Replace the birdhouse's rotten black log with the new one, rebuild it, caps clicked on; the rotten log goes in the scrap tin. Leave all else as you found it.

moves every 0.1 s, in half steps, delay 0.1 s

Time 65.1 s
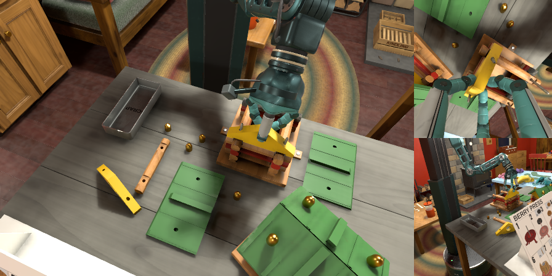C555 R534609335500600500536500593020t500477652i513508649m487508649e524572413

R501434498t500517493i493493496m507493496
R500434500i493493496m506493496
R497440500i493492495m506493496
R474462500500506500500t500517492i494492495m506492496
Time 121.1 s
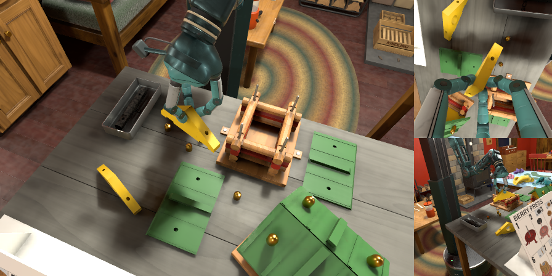C555 R498597337496599491564510576018t500476653i512507649m488507649e515572414

R628478498497466503500i491493494m509493494
R628484498497466503500i491493494m509493494
R617494499500470503500i491493494m509493494
R585508500500480503500t500518492i491493494m509493494
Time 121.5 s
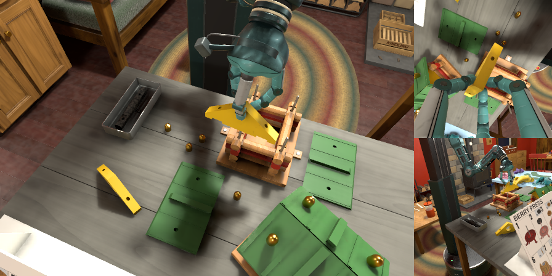C555 R524593336495599488543513589018t500476653i512507649m488507649e522572414

R551518500500488500500i491493494m509493494
R522514502i491493494m509493494
Ri491493494m509493494
Ri491493494m509493494
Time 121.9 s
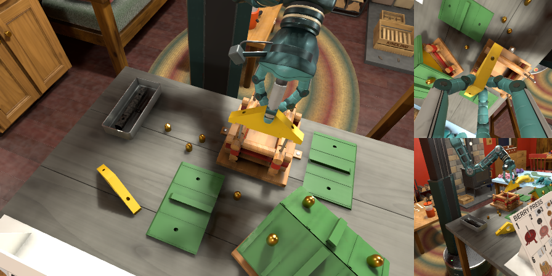C555 R534595336495599488536513592018t500476653i512507649m488507649e525572415

R498502499i491492494m509493494
R501502498503500500500i491492494m509492494
R501504498510500498500i491492494m509492494
R501506498513498497500i492492494m508492494
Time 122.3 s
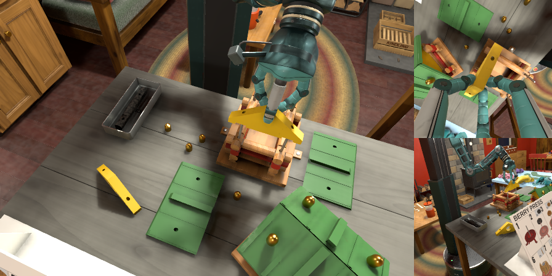C555 R534595336496599490536511593018t500476653i512507649m488507649e525572414

R501508498i492492494m508492494
R501510498i492492494m508492494
R500510500i492492494m508492494
R502512501i492492494m508492494
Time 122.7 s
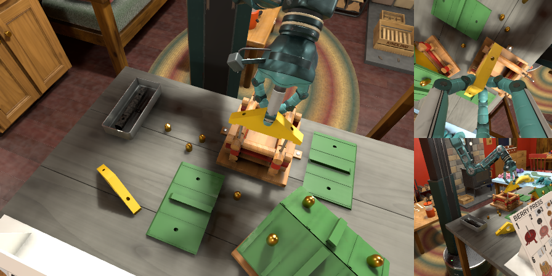C555 R534596336497600494535506593018t500476653i512507649m488507649e526571412

R502514501i492492494m508492494
R500514500i492492495m508492495
R500516500i492492495m508492495
R500522500i492492495m508492495
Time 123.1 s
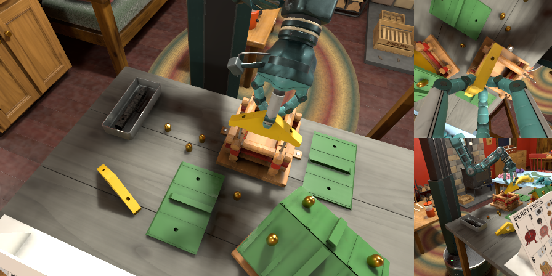C555 R534599336497600494535507593018t500476653i512507649m488507649e525571413

R500536500i492491494m508492494
R500548500i492491494m508492494
R500554500i492491494m508491494
R500548500i492491495m508491495
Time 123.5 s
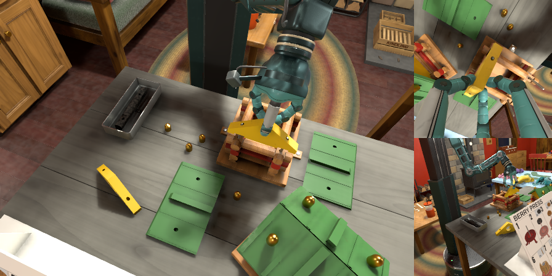C555 R534606336497600494535506593018t500476653i512507649m488507649e525572415

R500530500i492491495m508491495
R500514500i492491494m507491494
R500506500i492491494m507491494
Ri493491494m507491494
